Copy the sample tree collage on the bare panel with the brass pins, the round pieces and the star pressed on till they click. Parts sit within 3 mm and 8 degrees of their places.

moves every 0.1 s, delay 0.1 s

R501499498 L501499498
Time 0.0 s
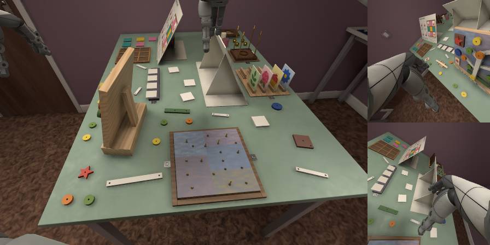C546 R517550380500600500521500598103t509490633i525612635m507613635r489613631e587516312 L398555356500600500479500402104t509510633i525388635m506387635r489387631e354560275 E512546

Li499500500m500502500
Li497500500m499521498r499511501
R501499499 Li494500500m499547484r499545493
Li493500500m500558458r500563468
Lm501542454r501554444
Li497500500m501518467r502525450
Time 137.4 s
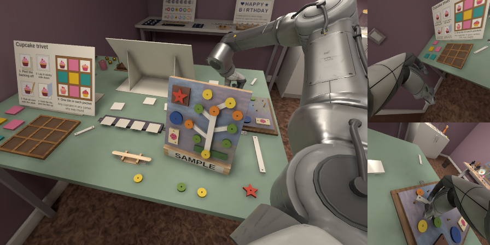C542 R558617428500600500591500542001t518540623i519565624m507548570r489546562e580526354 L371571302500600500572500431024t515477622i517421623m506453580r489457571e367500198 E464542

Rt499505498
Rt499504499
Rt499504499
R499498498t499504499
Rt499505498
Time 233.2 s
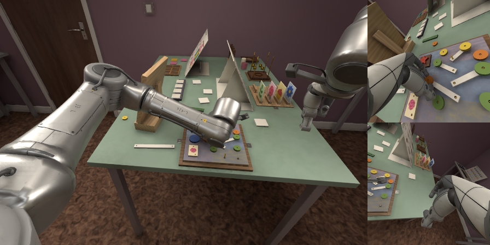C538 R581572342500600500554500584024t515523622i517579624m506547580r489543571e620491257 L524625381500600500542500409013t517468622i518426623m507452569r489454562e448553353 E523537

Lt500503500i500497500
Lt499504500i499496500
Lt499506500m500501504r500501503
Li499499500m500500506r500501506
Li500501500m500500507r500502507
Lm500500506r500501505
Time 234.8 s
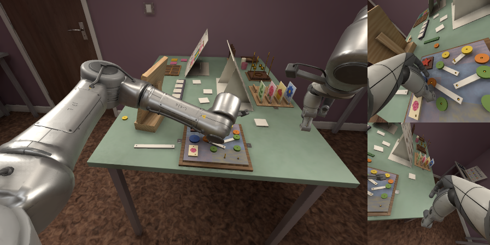C538 R581572342500600500554500584024t515523622i517579624m506547580r489543571e620491257 L523621382500600500542500409011t516469622i518430624m507453580r489456571e447551353 E523537

Lt500498500i500503499
Li500501500
Lt500499500i500502499
Li500501500
Lt501496500i501504500
L500500499t501496500i501504500
L500501499t501496500i501505500
L499501499t501496500i500505500
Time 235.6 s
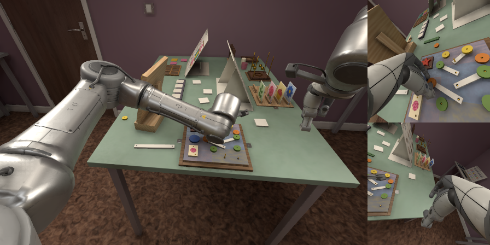C538 R581572342500600500554500584024t515523622i517579624m506547580r489543571e620491257 L523622382500600500542500409002t518463622i519436624m507453580r489456571e447551353 E523537

L499501499t501496500i500505500
L499502499t501496500i500505500
L500505499t501496500i501505500
L500507499t501496500i501504500e503503501
L500511498t500496500i500503500e504506501
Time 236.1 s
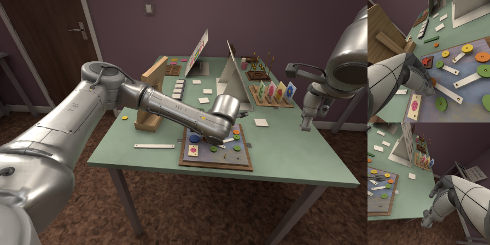C538 R581572342500600500554500584024t515523622i517579624m506547580r489543571e620491257 L523623382500600500542500409000t518457622i520443623m507453580r489456571e447552353 E523537

L500514498t500498500i500501500e504507500
L500518498t500495498i500504498m500500497r500500498
L500520499t501493498i501506498r500500497
Lt501493499m500500496r500500497
L500519498t501493499m500500497r500500497
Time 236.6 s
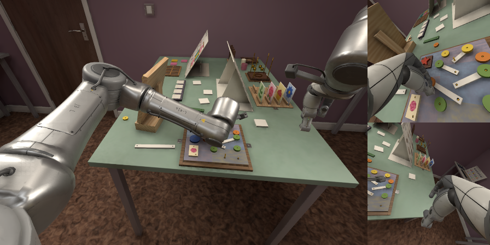C538 R581572343500600500554500584024t515523622i517579624m506547580r489543571e620492259 L524624384501600501542501409000t519457620i520444621m507453577r489456569e448553355 E523537

Lt500493500m500500497r500500497
Lt500493500m500500497r500500497
L500516498
L500506498t500493500m500500497r500499497
L500493499
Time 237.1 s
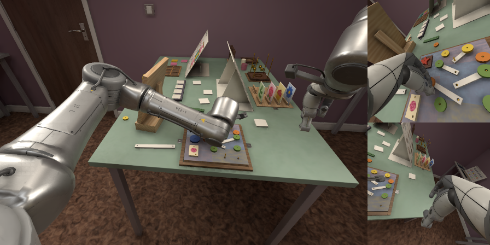C538 R581573343500600500554500584024t515523622i517579624m506547580r489543571e620492259 L524624383501600501542500409000t519457620i520444621m507453573r490456565e448552355 E523537

L499482505499502501500t500494499m500500497r500499497
L498475514500505501500t500494498
L495478529500509500500t500500499i500499499m500500501r500500501
L493487543500513500500t498510500i498489500r500501506e490493499
L492495553501515500500t497516501i497482501m500500508r500501509e490496499
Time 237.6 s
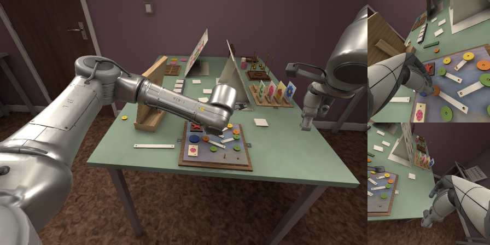C538 R581572342500600500554500584024t515523622i517579624m506547580r489543571e619491257 L522616391500600499534499406000t519457621i520443622m507453571r489455562e443547353 E523537

L492499556501516500500t497515501m500499506r500501506e492499499
L492499555501516499500i499491501m500500505r500500504
L492499554501516499500m500500504
L492499554501516499500
L492501555501515499500
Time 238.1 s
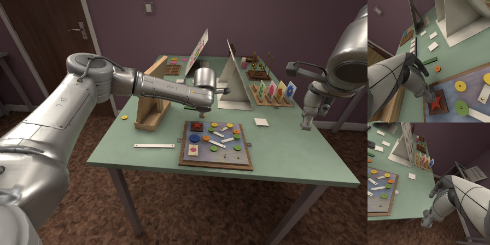C538 R581572342500600500554500584024t515523622i517579624m506547580r489543571e620491257 L518615420499600499506499400017t516473622i517426624m507453579r490456571e442548353 E523537

L492503555502514499500e520511502
L493507553502513499500
L494511543502512499500
L495515532502510499500
L496515519502507500500
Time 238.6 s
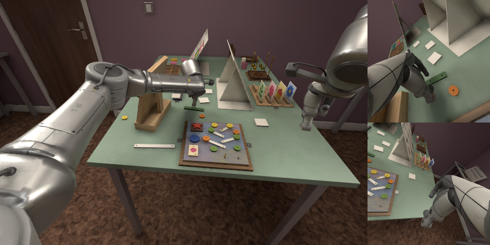C538 R581572342500600500554500584024t515523622i517579624m506547580r489543571e619491257 L514619445500600499482499402017t516473622i518425624m507453580r490456571e453555353 E523537

L498513509502504500500
L499509502501502500500
L500505499
hold
hold
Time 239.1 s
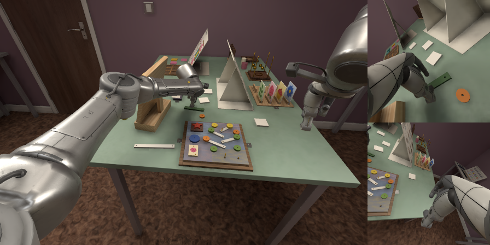C538 R581572342500600500554500584024t515523622i517579624m506547580r489543571e620491257 L514625450500600500477499403017t516473622i518425624m507453580r490456571e456559353 E523537

hold
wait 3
L500498497
hold
hold
L499499498
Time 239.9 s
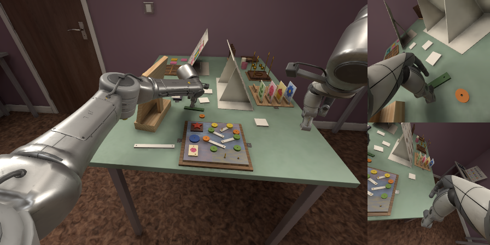C538 R581572342500600500554500584024t515523622i517579624m506547580r489543571e620491257 L514625449500600500477500403017t516473622i518425624m507453580r490456571e456559353 E523537

L499501498500501500500
L499508498
L500514497
L500515497
L499512498
L500508498
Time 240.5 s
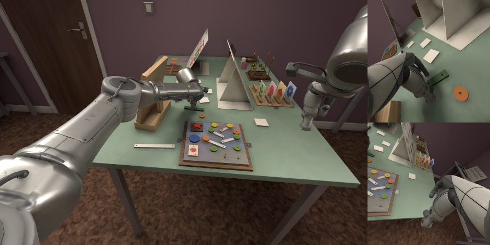C538 R581572342500600500554500584024t515523622i517579624m506547580r489543571e619491257 L514630449499600500476499403017t516473622i518425624m507453580r490456571e457563352 E523537

L500505498
hold
hold
Lt500498500i500501501
Lt501495500i500504501
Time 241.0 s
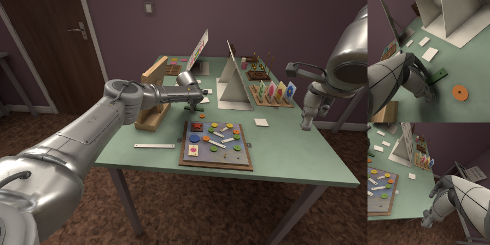C538 R581572342500600500554500584024t515523622i517579624m506547580r489543571e620491257 L514632450500600500476500403017t516473622i518426623m507453580r490456571e457564353 E523537

hold
Lt501495500i501505500
Lt501495500i501505500
Lt501495500i501505500
Lt500499500i500502501
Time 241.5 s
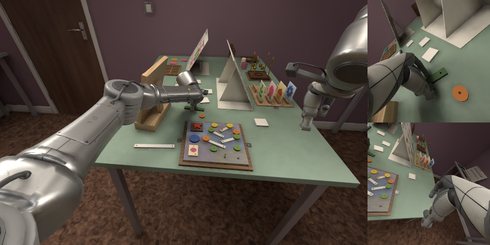C538 R581572342500600500554500584024t515523622i517579624m506547580r489543571e620491257 L514632450500600500476500403008t517466623i518431624m507453580r490456571e458564353 E523537

Lt500498499i500502499m500500499
Lt500495498i500504498m500500496r500500497
Lt500495498
L499502497t500495499i500505499m500500496r500500497
Lt500495499m500500497r500500497
Lt500495499i501504499m500500497r500500497
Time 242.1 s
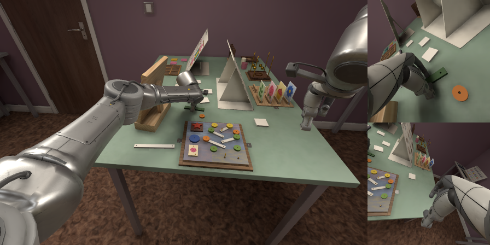C538 R581572342500600500554500584024t515523622i517579624m506547580r489543571e620491257 L514632450500600500476500403007t517465622i518431623m507453576r490456568e458564353 E523537

L499500497t500496499m500500497r500500497
L499494496t500496499m500500497r500500497
L500485494
L502474488t500496499i500505499m500499497r500499498e491482503
L505468480500499500500e484477502
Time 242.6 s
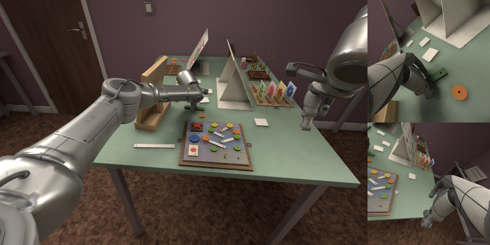C538 R581572342500600500554500584024t515523622i517579624m506547580r489543571e619491257 L514627447500600500476500403007t517465622i518431623m507453571r490456563e454560353 E523537

Re501503503 L509470466500498500500e477476501
L512477455500498500500t500495499r499499499e475480500
Re500499504 L514483449499498500500e479483499
L515489447499497500500e484489498
L516494445499497500500e491494499
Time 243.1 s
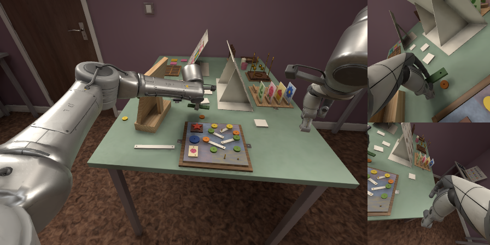C538 R581573342500600500554500584024t515523622i517579624m506547580r489543571e620492257 L520618429500600501479501402007t517465622i518431623m507452569r489455562e441550353 E523537

L516496445499497500500e495495499
L517497445499497500500e501496500
L516499445e502497500
L516499445499498500500
L516500445499497500500
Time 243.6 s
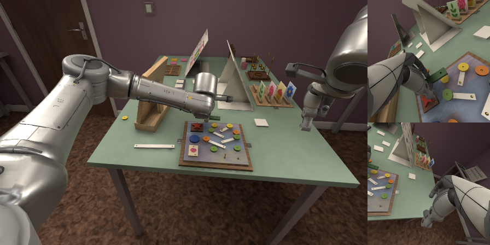C538 R581572342500600500554500584024t515523622i517579624m506547580r489543571e620491257 L528615401500600501484501401007t517465623i518431623m507452569r489454562e438547352 E523537

L516500445498497501500
L516499445498497501500e517500502
L516500445e522499501
Re500502502 L516500446500498500500e524501501
L514502452499498501500e525504501
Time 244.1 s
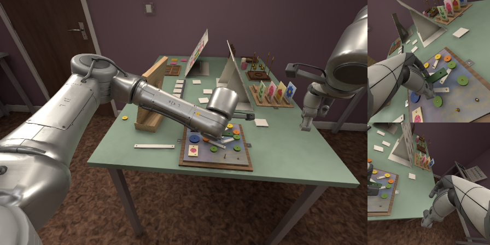C538 R581572342500600500554500584024t515523622i517579624m506547580r489543571e620491257 L537615371500600501490501401007t517465623i518431623m507452569r489454562e446546353 E523537

L512502461499498501500e522504501
L508507473t500495498e518506500
L505506483500499500500t500495498
L502504492t500496498
L500503496499499500500t500496498
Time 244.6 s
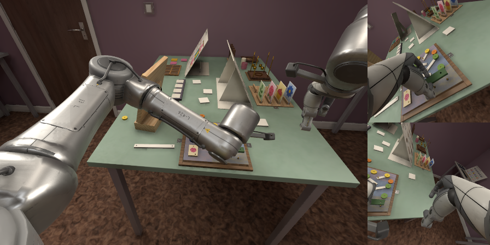C538 R581572342500600500554500584024t515523622i517579624m506547580r489543571e619491257 L541618358500600500492500400007t517465622i518431623m507452569r489454562e454549353 E523537

Lt500496499
Lt500496499
Lt500496499
Lt500495499
Lt500495499
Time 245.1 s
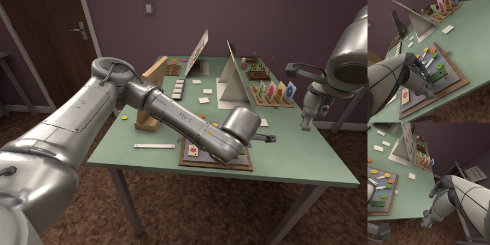C538 R581572342500600500554500584024t515523622i517579624m506547580r489543571e619491257 L541618358500600499493499400007t517465622i518431623m507452569r489454562e454549353 E523537

Lt500495499
Lt500496499
Lt499496498
Lt499496498
Lt499495499
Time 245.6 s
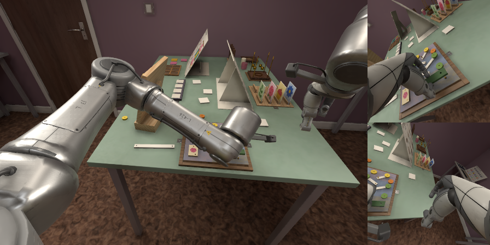C538 R581572342500600500554500584024t515523622i517579624m506547580r489543571e619491257 L541618358500600499493499400007t517465622i518431623m507452569r489454562e454549353 E523537

Lt499495499
L499500500t499495499
Lt499496499
Lt499496499
Lt499495499
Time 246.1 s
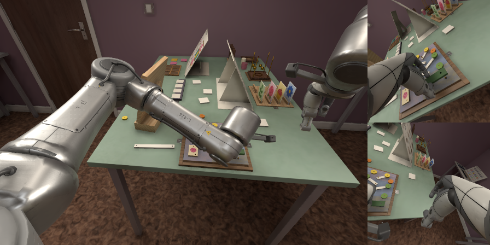C538 R581572342500600500554500584024t515523622i517579624m506547580r489543571e619491257 L541619358500600499493499400007t517465622i518431623m507452569r489454562e454549353 E523537

Lt499495498
L500500499501500500500t499495498
L500503499502501499500t499495498
L500504499t499496499
L499504499t499496499i501505498
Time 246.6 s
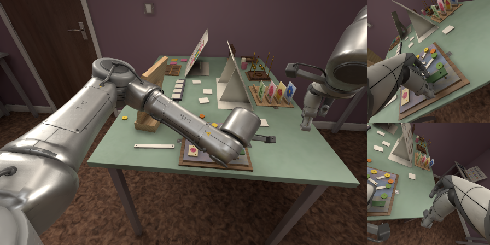C538 R581572342500600500554500584024t515523622i517579624m506547580r489543571e619491257 L541620359500600501492501400007t517465622i518431623m507452569r489454562e454550353 E523537

L499504500t499496499
L498504501t499496499
L498504501t499495499
L499504500t499495499
L500505499t499495499
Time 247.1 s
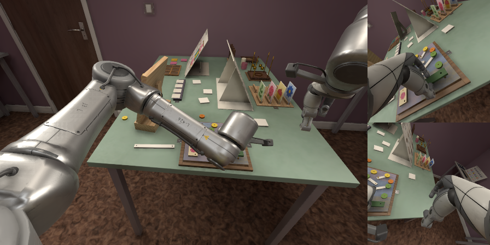C538 R581572342500600500554500584024t515523622i517579624m506547580r489543571e619491257 L541622359501600501492501400007t517465622i518432623m507452569r489454562e454552353 E523537

L499507499t499495499
L499508499t499495499
L499506499t499495498
L499506499t499495498
L499508499t499495499
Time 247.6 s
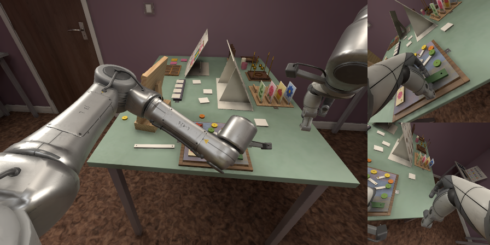C538 R581572342500600500554500584024t515523622i517579624m506547580r489543571e620491258 L541625359501600501492501400008t517466622i518432623m507452569r489454562e454554354 E523537

L500506499t499495499
L500502499t499495499
Lt499495499
Lt499495499
Lt499495499
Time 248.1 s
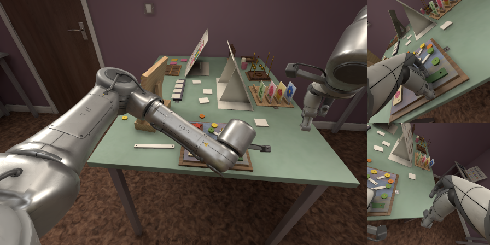C538 R581572342500600500554500584024t515523622i517579624m506547580r489543571e620491257 L541627359501600501492501400007t517466622i518432623m507452569r489454562e454556353 E523537

Lt499496499i500503499
L499499499t500499500i500501500
L499498499t500501500i500499500
hold
L500497500t500501500i500499500
L500495500t500501500
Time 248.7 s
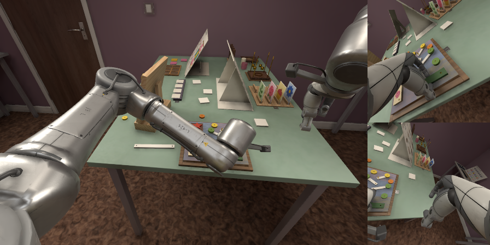C538 R581572342500600500554500584024t515523622i517579624m506547580r489543571e619491257 L541627359500600501492501400010t517467623i518430623m507452569r489454562e454555353 E523537

L499491500499500501500t500503500i500497500
L496483500t499505500i499496500e497486501
L491476501t500502500i500499500m500501503r500501502e491481500
L476476505t500502500m500501506r500501505
L461481510500499500500i500501500m500500507r501502507
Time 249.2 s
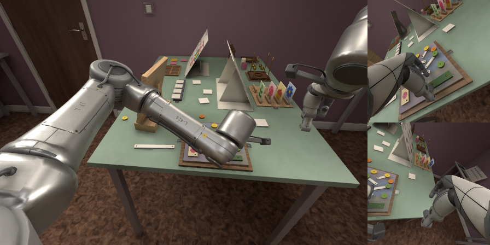C538 R581573342500600500554500584024t515523622i517579624m506547580r489543571e619491257 L536618360500600500492500400014t516471623i518428623m507453572r489455564e448549353 E523537

L452489512m500500507r501501506
L449496513499498500500i500499500r500501504e449492493
L449499513r500500503e451493489
L449499513500498500500m500500501e451494486
L449500512e450496484
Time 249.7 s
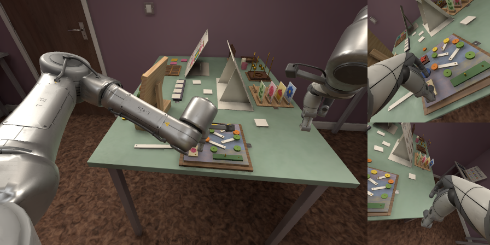C538 R581572342500600500554500584024t515523622i517579624m506547580r489543571e620491257 L511615367500600500495500400015t516472623i518427623m507453579r489457571e422544349 E523537

L449498513500499501500e452494481
L448501513500498501500e455494479
L449503513
L450503513
L451507512500499500500
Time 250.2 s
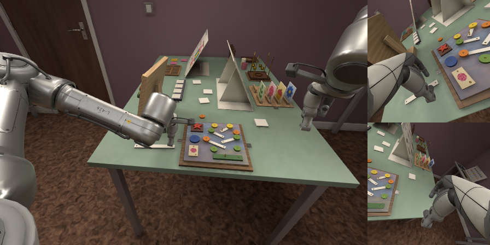C538 R581573342500600500554500584024t515523622i517579624m506547580r489543571e620491257 L484617374500600500497500400015t516472623i518427623m507453580r489457571e398542336 E523537

L459511510
L469515507500499500500
L481515504
L491513501
L497508500501499500500e503503502
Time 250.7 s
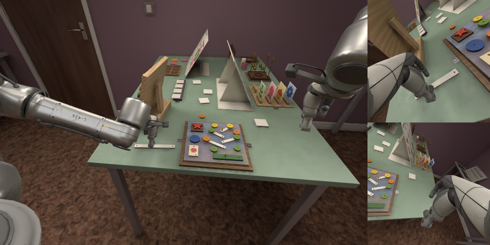C538 R581573342500600500554500584024t515523622i517579624m506547580r489543571e620491258 L470624378500600499498499400015t516472623i518427623m507453580r489457571e388543329 E523537

L500504499
hold
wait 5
L501498499
hold
hold
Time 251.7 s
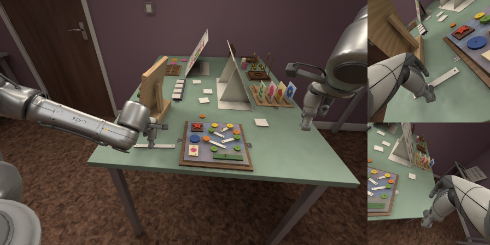C538 R581572342500600500554500584024t515523622i517579624m506547580r489543571e620491257 L470625378500600500499500400015t516472623i518427623m507453580r489457571e388543329 E523537

L501499498
hold
L501504499
L500512499
L500516499
L500514499
L501509499
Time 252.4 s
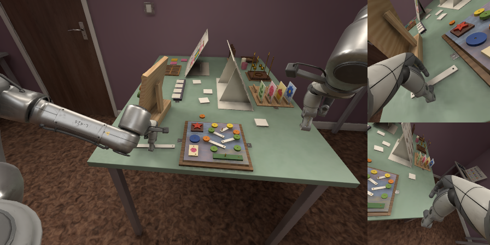C538 R581572342500600500554500584024t515523622i517579624m506547580r489543571e620491257 L470630378500600500499500400015t516472623i518427623m507453580r489457571e389546330 E523537

L501506498
L500504498
hold
L500502499
Lt500498500
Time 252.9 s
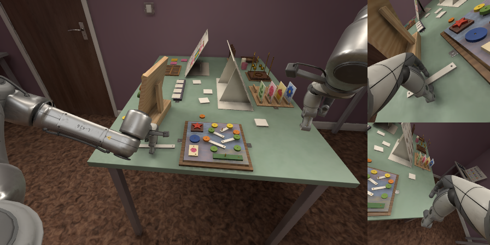C538 R581572343500600500554500584024t515523622i517579624m506547580r489543571e620491258 L470632378500600500499500400015t516471622i518427623m507453580r489457571e389548331 E523537

Lt501495500i500504501
hold
Lt501495500
Lt501495500i501504500
Li501504500
Lt501495500
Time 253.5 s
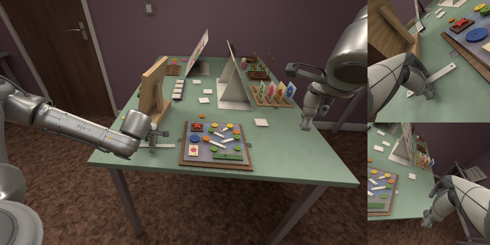C538 R581572342500600500554500584024t515523622i517579624m506547580r489543571e620491258 L470632378500600501499501400006t517464622i518431623m507453580r489457571e389548331 E523537

Lt500501500i499499501
Lt500498499i500502500r500500499
Lt500496499i500504499m500500497r500500497
hold
Lt500496499m500500496r500500497
